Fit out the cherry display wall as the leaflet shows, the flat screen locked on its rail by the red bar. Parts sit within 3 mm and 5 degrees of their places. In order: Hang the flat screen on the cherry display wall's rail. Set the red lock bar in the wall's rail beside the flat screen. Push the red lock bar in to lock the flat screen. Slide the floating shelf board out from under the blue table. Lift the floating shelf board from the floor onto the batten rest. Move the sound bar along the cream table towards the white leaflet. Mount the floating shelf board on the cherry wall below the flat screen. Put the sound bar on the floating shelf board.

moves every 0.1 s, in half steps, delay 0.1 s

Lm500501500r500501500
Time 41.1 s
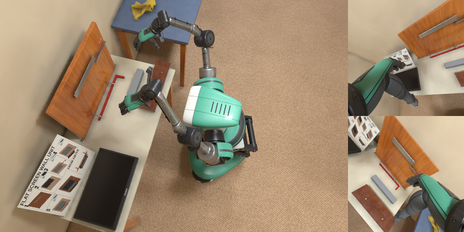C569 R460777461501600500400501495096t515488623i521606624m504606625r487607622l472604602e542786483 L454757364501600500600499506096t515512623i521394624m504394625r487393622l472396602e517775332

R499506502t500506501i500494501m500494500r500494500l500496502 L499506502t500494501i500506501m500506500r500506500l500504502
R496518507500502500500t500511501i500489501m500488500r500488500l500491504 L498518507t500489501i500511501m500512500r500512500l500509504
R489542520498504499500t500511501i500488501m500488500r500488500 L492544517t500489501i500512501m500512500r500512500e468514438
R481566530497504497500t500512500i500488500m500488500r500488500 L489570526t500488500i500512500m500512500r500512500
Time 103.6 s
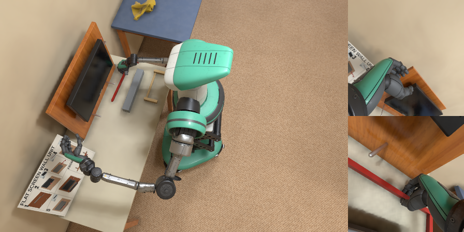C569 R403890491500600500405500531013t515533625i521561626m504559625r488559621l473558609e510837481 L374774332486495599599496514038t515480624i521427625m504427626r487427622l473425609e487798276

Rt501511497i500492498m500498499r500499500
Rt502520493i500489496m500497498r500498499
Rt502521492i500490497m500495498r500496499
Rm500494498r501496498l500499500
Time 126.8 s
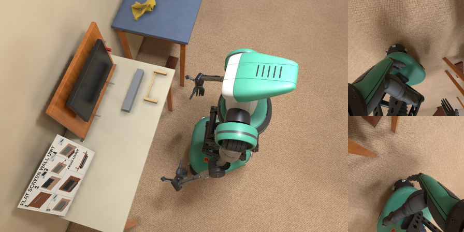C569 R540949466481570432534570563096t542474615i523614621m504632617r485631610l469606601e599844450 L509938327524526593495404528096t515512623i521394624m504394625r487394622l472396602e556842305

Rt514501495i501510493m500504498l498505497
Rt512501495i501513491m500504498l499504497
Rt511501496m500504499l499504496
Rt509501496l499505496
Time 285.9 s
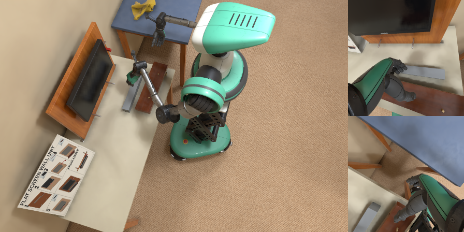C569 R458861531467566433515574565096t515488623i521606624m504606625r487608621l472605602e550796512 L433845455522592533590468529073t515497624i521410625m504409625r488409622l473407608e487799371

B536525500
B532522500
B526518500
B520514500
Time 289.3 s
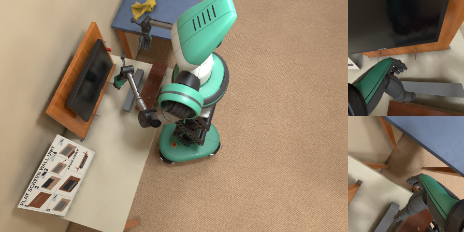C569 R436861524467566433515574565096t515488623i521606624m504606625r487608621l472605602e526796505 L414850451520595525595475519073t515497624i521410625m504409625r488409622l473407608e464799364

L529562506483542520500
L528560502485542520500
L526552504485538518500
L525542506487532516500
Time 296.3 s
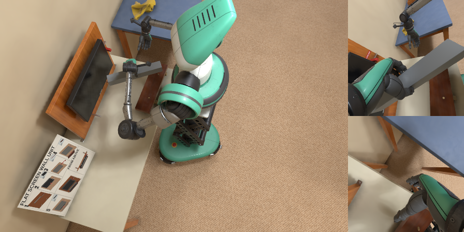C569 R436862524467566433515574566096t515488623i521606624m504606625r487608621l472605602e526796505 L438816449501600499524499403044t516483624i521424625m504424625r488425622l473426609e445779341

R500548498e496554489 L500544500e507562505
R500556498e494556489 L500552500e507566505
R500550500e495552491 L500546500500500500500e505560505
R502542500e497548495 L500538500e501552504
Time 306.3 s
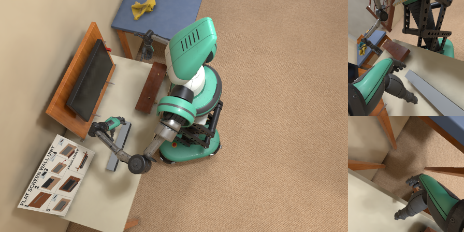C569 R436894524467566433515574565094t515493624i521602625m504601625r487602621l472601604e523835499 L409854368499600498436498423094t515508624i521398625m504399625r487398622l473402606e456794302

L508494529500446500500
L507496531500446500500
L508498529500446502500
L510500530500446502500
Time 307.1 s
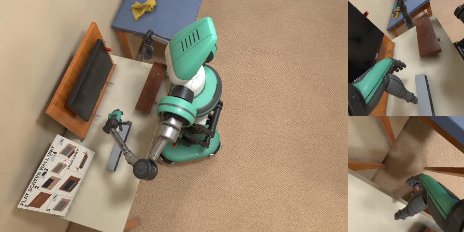C569 R436894524467566433515574565094t515493624i521602625m504601625r487602621l472601604e523835499 L413852381501600498514498401094t515508624i521398625m504399625r487398622l473402606e464785294

L508500527500448500500
L506500525500454500500
L505498519502464502500
L504498513502476502500
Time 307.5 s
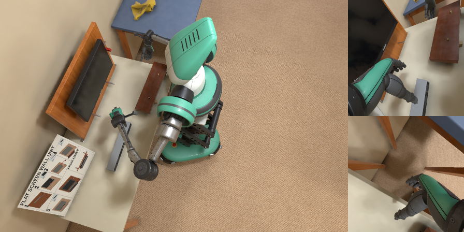C569 R436894524467566433515574565094t515493624i521602625m504601625r487602621l472601604e523835499 L414852387501600499547499412094t515508624i521398625m504399625r487398622l473402606e465784294

L501500506500488500500
hold
hold
hold
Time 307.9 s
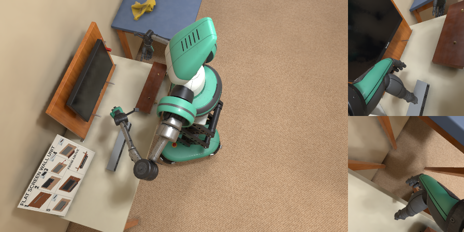C569 R436894524467566433515574565094t515493624i521602625m504601625r487602621l472601604e523835499 L415852388501600499554499416094t515508624i521398625m504399625r487398622l473402606e465785294

R500496500 L500496500
R498484500e496492489 L500484500e502490500
R498468500e491476480 L500468500e506480499
R498454500502500502500e489462478 L502456500e510474500
R502456498e489458478 L502458498e510474501
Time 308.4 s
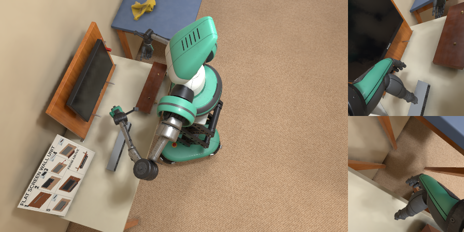C569 R436891524467566433515574565094t515493624i521602625m504601625r487602621l472601604e522834497 L414849388501600499554499416094t515508624i521398625m504399625r487398622l473402606e465783294

R504468499500500500500e489464480 L502468500e510480501
Re487480482 L500484500e508494503
R500500500500500498500 Le504506503
hold
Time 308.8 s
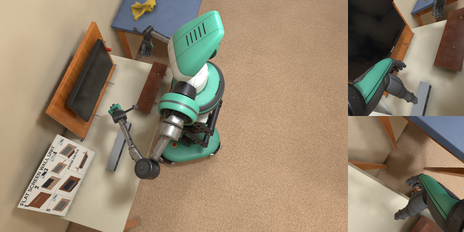C569 R436884524467566433515574566094t515493624i521602625m504601625r487602621l472601604e520826493 L415842388501600499554499416094t515508624i521398625m504399625r487398622l473402606e467779294

hold
hold
R505496497502500502500 L504502501502494498500
R509496493503500505500 L508506503505488497500
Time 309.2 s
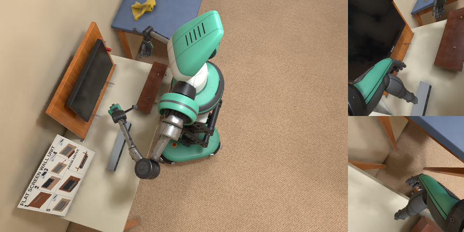C569 R436884524467566433515574566094t515493624i521602625m504601625r487602621l472601604e520827492 L415842388501600499554499416094t515508624i521398625m504399625r487398622l473402606e467780294

R516494488505500507500 L511514506509478493500
R525492484509500509500 L515520508511470492500
R532488477510500512500 L521526509514462488500
R536486475510498512500 L524528514518456489500
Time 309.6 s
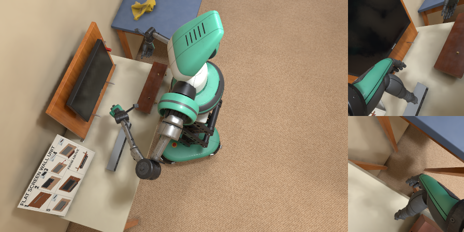C569 R439883522464568436512572569094t515493624i521602625m504601625r487602621l472601604e526829490 L417845389505600505566501424094t515508624i521398625m504399625r487398622l473402606e468781294

R536484475510498512500 L524530514518452487500
R538482475510500514500 L526530516518452487500
R538480477510500514500 L524528518518452487500
R539478480510498512500 L525526520518452487500
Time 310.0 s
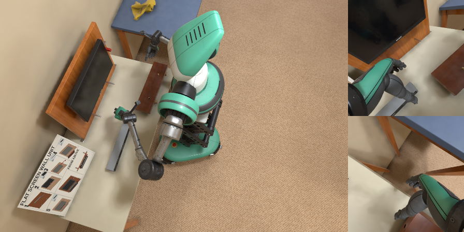C569 R447880517458569441505567574094t515493624i521602625m504601625r487602621l472601604e540832483 L422851393511597521586501450094t515508624i521398625m504399625r487398622l473402606e471785294

R539478480511498510500 L525524520518452487500
R540478478509500509500 L527524520518452487500
R540480478509500509500 L529522521520454485500
R539480480509500509500 L531522521520454485500
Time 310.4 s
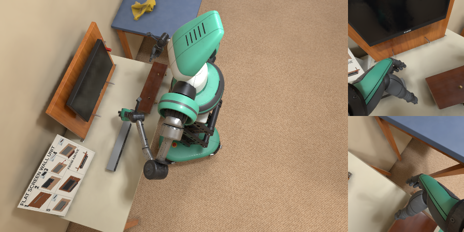C569 R455875512453570446500561579094t515493624i521602625m504601625r487602621l472601604e552832476 L427856397511592537598496482094t515508624i521398625m504399625r487398622l473402606e476795296

R539480482507498509500e559482483 L532520519518454487500
R537480481507498509500e565474498 L531518521516452486500
R537480481507500509500e562474491 L535514522518452487500
R537482481507500509500 L537514524518454487500
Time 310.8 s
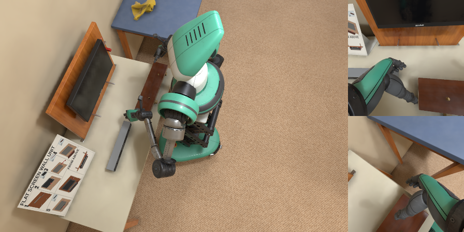C569 R463871509449570450495556583094t515493624i521602625m504601625r487602621l472601604e565829472 L433860402505585553598486514094t515508624i521398625m504399625r487398622l473402606e486806300

R537482483507500507500 L539512522519454485500
R535482481507498507500e553470484 L539510522519454485500
R535484481507498507500e559462497 L541508522518454487500
R535486483505500507500e554462490 L543506523516454486500
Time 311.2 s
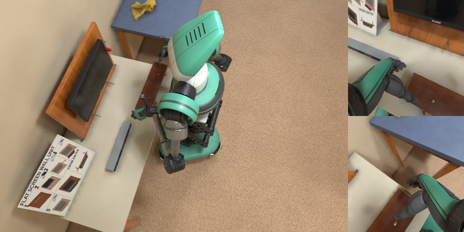C569 R469868505445570453493552585094t515493624i521602625m504601625r487602621l472601604e576823467 L440862406495578563588473540094t515508624i521398625m504399625r487398622l473402606e499817308

R533488485505500507500 L541506520516458486500
R526490486505500507500 L534504517514464488500
R518494489e524478489 L525502512509474491500
R511496494e519482507 L515500508507484495500
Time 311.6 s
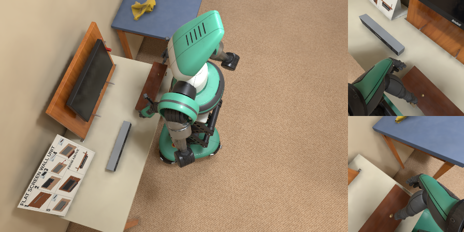C569 R477865502442569457490547588094t515493624i521602625m504601625r487602621l472601604e585816464 L449863411480570568566458562094t515508624i521398625m504399625r487398622l473402606e512823318

hold
hold
hold
hold
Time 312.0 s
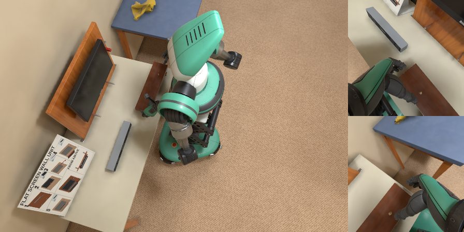C569 R478864501441568457489547588094t515493624i521602625m504601625r487602621l472601604e587814464 L451864413477569569560454566094t515508624i521398625m504399625r487398622l473402606e515824320

R496512497 L494510497
R491526495502498502500 L486524496
R485544490 L482542499
R482550487e487512504 L483550506500500502500e489508508
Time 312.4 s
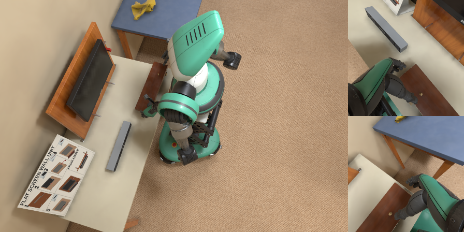C569 R478866500441568457489546588094t515493624i521602625m504601625r487602621l472601604e587815464 L450865412477569569560454565094t515508624i521398625m504399625r487398622l473402606e515824320

R483542479e492506515 L491540517
R486524474e495504505 L500524526
R489510468e494506489 L507510533
R489502468e497504491 L511502532
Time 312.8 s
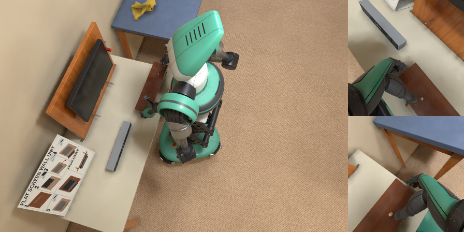C569 R474875496441568457488546588094t515493624i521602625m504601625r487602621l472601604e585817465 L447874415477568569561455565094t515508624i521398625m504399625r487398622l473402606e513826323

R490500472i500499500e500500502 L510498526
R492500474i500495501e501498508 L509500524i500505502
Ri500492502m501493501e501498506 Li500508503m501506502
R494502485i500489504m501490502r500495502 Li500512504m501509503r501505500
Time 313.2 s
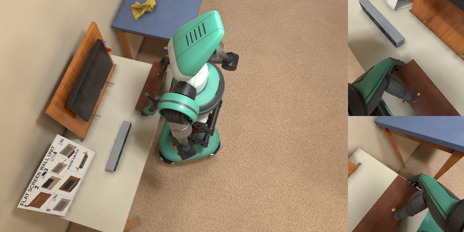C569 R473875492441569459489544589096t515493624i521609623m504609624r487606620l472601604e584817464 L448874419475570567560457567096t515508624i521390623m503392623r487394621l473402606e514828328

Ri500486504m501488502 Li500514504m501512503r501506501
Ri500485505m501486502r501493502 L506500515i500515505m501513503r501507501
Ri500483505m501485503r501492502 Li500516504m501514502
R494498485i500482505m501484503 L506496517i500518504m500515502r500507501
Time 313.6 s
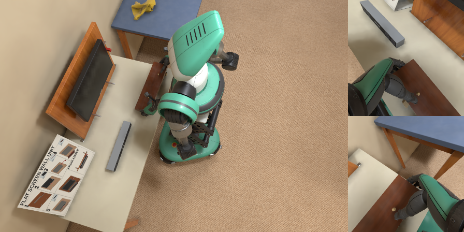C569 R473876492441570459490543589096t515493624i521609623m504608624r487606621l472601604e584817464 L448874419475570567560457568096t515507624i521391623m504392624r488395621l473402606e514829328

R493492483i500481505m500483503r500492502 L506490515i500519504m500516502
R485482480i500480505m500483502 L500480514i500520504m501517502r500507502
R474472474i500479504m501482501r500492501 L490470511i500521505m501517502r501507502
R453464465i500478504m501481501r501492501 L469462503i500521505m501518502
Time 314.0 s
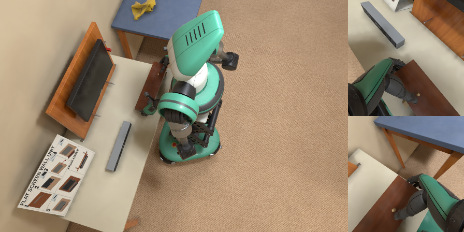C569 R473874492441570460490543590096t515493624i521607624m503607625r487604622l472601604e584817464 L447873419475571566560457568096t515508624i521393623m503394624r487397621l473402606e514829328

R430462455493494503500i500478504m501481501r501492501 L450460494509504497500i500522505m501518502
R408462442i500478504m501481501e432546522 L430460483i500523505m501519502r501507501e453500487
R395466433i500477504e418548534 L417464475508504499500i500524505m501520502e446498482
R390472427493492503500m501480501e405548524 L409470470508504499500i501525505e446494482
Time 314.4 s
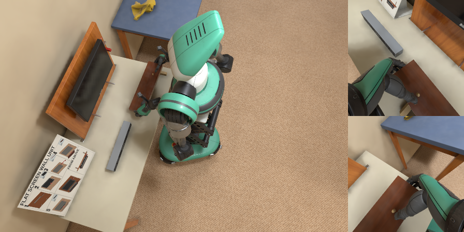C569 R461867488441570460490543590096t515493624i521605624m503604624r487602621l472601604e575824465 L437866413474571566559457569096t515508624i521394624m503395625r487398621l473402606e508829326

R389476420i500476504e397542525 L410476466i501525504m502520501e450492482
R391486417i501475504m502480501e396534519 L413484462508504499500i501525504m502520501e452488481
R394496415491492503500m502479501r501494501e396524521 L415494463508504499500i500526504e454488483
R394506413i500474504e394516520 L415506463508504499500m501520501e456488485
